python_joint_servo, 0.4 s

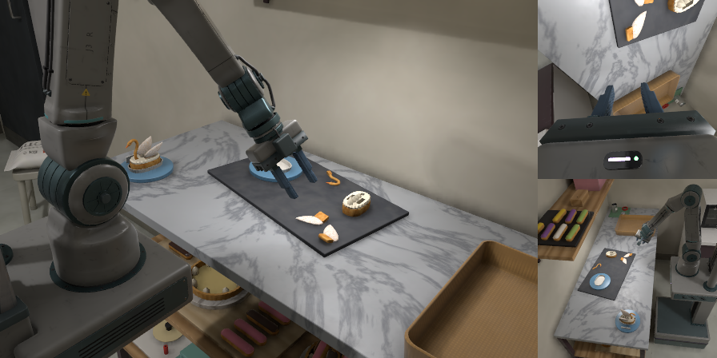R joints 2 5 -13 140 -66 25 -29, 412 -185 1008, 26 -49 -83, 90 -19 40, 43. Torso joints 531. Base. Camera -248 -661 1454, 67 57 -47, 66 -75 2
arm.servo_j([0.031, 0.085, -0.229, 2.440, -1.149, 0.442, -0.506])
arm.gripper.move(0.043)
torso.move(0.531)
base.move(0.000, 0.000, 0.000)

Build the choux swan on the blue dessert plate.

arm.servo_j([-0.068, 0.248, -0.202, 2.404, -1.521, 0.523, -0.285])
